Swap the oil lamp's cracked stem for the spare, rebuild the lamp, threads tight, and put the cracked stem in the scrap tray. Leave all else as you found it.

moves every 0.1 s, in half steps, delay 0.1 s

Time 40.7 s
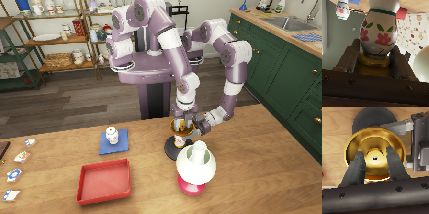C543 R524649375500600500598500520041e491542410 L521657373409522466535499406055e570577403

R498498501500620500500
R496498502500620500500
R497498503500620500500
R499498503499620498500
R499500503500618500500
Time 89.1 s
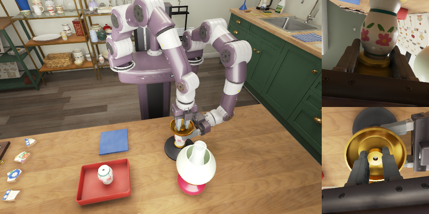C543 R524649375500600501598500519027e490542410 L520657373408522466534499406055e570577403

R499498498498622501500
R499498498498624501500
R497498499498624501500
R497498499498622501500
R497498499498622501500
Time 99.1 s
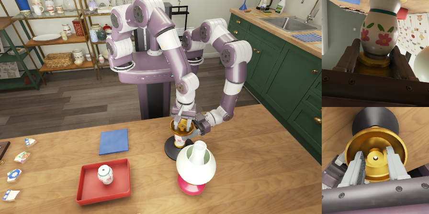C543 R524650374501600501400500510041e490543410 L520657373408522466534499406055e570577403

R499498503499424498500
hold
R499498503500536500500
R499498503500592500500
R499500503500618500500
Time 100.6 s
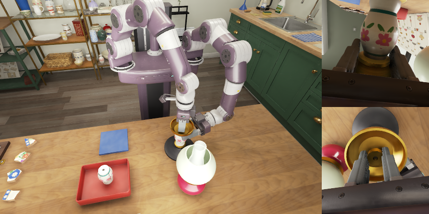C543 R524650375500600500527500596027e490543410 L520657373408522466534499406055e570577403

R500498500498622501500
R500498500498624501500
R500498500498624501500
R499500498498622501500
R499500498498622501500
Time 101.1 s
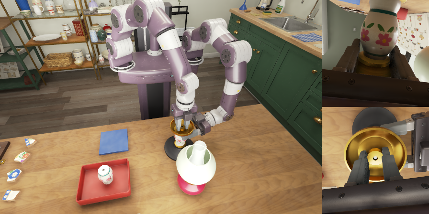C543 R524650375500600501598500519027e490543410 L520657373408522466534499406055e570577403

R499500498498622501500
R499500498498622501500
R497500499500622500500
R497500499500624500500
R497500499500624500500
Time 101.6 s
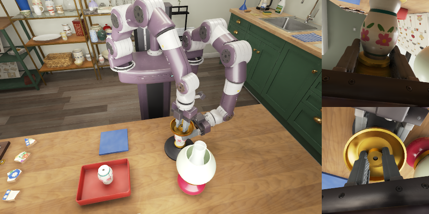C543 R524650375500600501562500421027e490543410 L520657373408522466534499406055e570577403

R498500501500622500500
R498500501501622502500
R498500501501614502500
R498500501500572500500
R498498501500528500500
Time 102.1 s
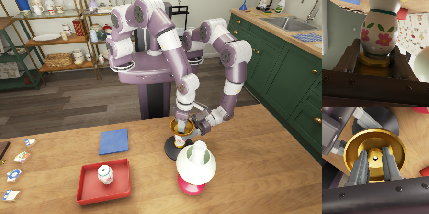C543 R524650374500600501458501409027e490543410 L520657373408522466534499406055e570577403

hold
hold
R498498501500494500514
R498498501500482500500
R498498501500444500500
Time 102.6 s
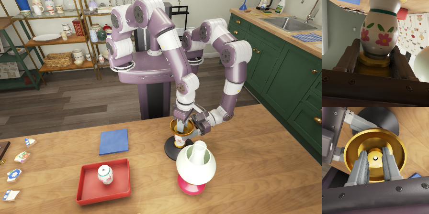C543 R524650374500600501448501414032e490543410 L520657373408522466534499406055e570577403

R497500503500404500500
R497500503500384500500
R499498503499380498500
R499498503499380498500
R499498503500382500500
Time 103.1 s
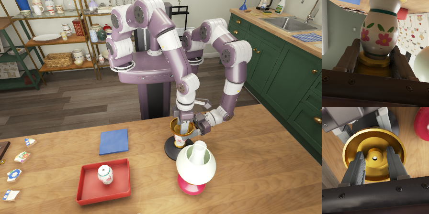C543 R524650374500600501526501404041e490543410 L520657373408522466534499406055e570577403

R498498501500382500500
R498498501500380500500
R496498502500380500500
R499498503500380500500
R499498503500382500500
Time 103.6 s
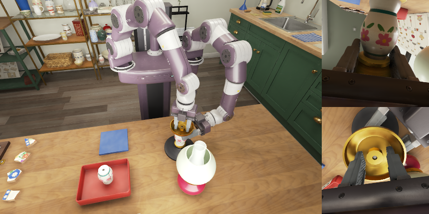C543 R524650374500600500598500479041e490543410 L520657373408522466534499406055e570577403

R499498503500380500500
R498498501500380500500
R498498501500380500500
R497498503500382500500
R497498503500382500500
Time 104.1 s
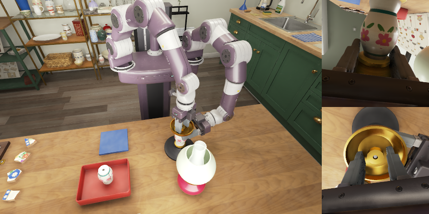C543 R524650374500600500564500577041e490543410 L520657373408522466534499406055e570577403

R499498503500380500500
R498498501500380500500
R498498501500380500500
R499498503500380500500
R499498503500380500500
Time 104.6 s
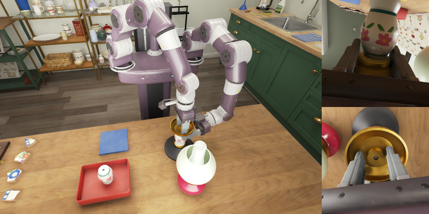C543 R524650374500600500462500593041e490543410 L520657373408522466534499406055e570577403

R499500503499382498500
R498500501499382498500
R496498502500380500500
R498498501500380500500
R499498503500388500478
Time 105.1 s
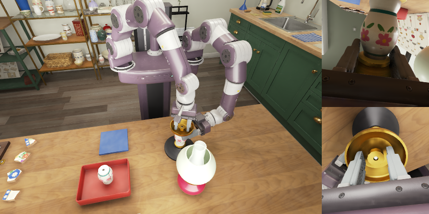C543 R524650374500600501400500510041e490543410 L520657373408522466534499406055e570577403

R499498503500424500500
hold
R499498503499536498500
R499498503499590498500
R499498503500618500500
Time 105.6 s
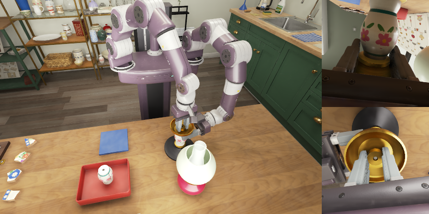C543 R524650374500600500406500465027e490543410 L520657373408522466534499406055e570577403

R499498503500622500500
R499498503500622500490
R499498503500622500500
R501498502500622500500
R501498502500622500500
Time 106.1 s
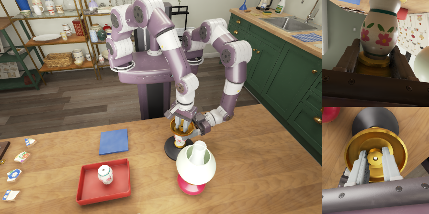C543 R524650374500600500426500567027e490543410 L520657373408522466534499406055e570577403

R501498502500622500500
R501498502500622500500
R501498502500622500500
R500498500500622500500
R502498499500622500500
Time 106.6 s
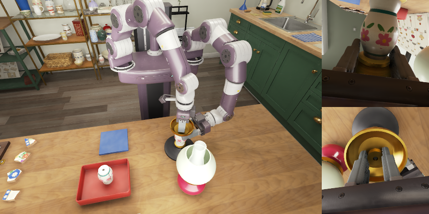C543 R524650375500600500526500596027e490543410 L520657373408522466534499406055e570577403

R502498499500622500500
R500498500500624500500
R500498500500624500500
R499498498500622500500
R499498498500622500500
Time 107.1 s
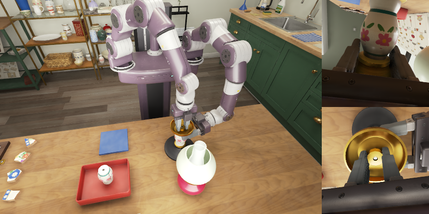C543 R524650375500600500598500519027e490543410 L520657373408522466534499406055e570577403

R499498498500622500500
R499498498500622500500
R497498499500622500500
R497498499501622502500
R497498499501622502500
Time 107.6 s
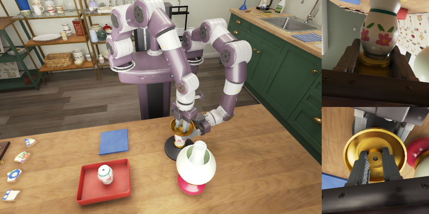C543 R524650375500600500561500421027e490543410 L520657373408522466534499406055e570577403

R497498499500622500500
R498498501500622500500
R498498501500614500500
R498498501500572500500
R498498501500528500500
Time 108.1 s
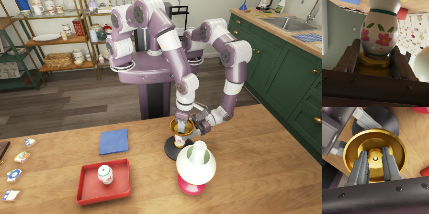C543 R524650374500600500458501409027e490543410 L520657373408522466534499406055e570577403

hold
hold
R498498501500494500514
R498498501500482500500
R497498503500446500500
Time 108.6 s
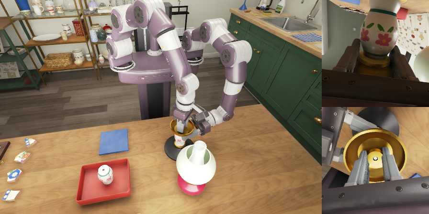C543 R524650374501600500448501414038e490543410 L520657373408522466534500406055e570577403

R497498503500410500500
R497498503500392500500
R498498501500388500500
R498498501500388500500
R499498503500388500500
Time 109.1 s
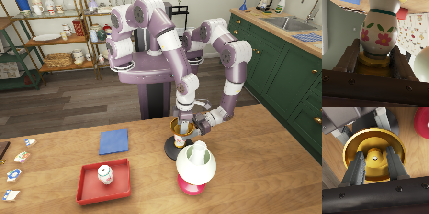C543 R524650374500600500522500402041e490543410 L520657373408522466534500406055e570577403

R499498503500388500500
R499498503500388500500
R498498501500388500500
R496498502500388500500
R496498502500388500500
